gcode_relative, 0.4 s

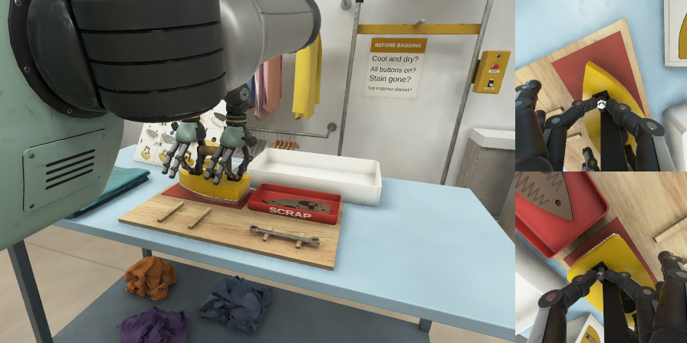R 620 -93 94, -1 0 -100, -83 55 0, 9, tips 0 -14 144, 23 83 143, 0 12 146, -23 86 142. L 622 53 93, 0 -1 -100, 88 -47 1, 9, tips 0 15 144, 23 -85 141, 0 -12 146, -23 -87 141. Base. Camera -168 -405 417, 89 28 -35, 31 -95 3

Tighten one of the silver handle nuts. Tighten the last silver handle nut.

T1 G91 G1 X-0.2 Y0.1 Z0.0 A0.1 B0.1 C25.4 S11.1
T1 M100 (thumb) 0.0 -9.3 3.2
T1 M100 (index) 0.0 6.7 -3.5
T1 M100 (middle) 0.0 13.2 5.2
T1 M100 (ring) 0.0 5.9 -4.0
T2 G91 G1 X0.8 Y-0.5 Z-0.2 A0.1 B0.1 C25.0 S10.7
T2 M100 (thumb) 0.0 4.4 1.1
T2 M100 (index) 0.0 -5.5 -2.9
T2 M100 (middle) 0.0 -5.8 1.4
T2 M100 (ring) 0.0 -3.7 -2.1
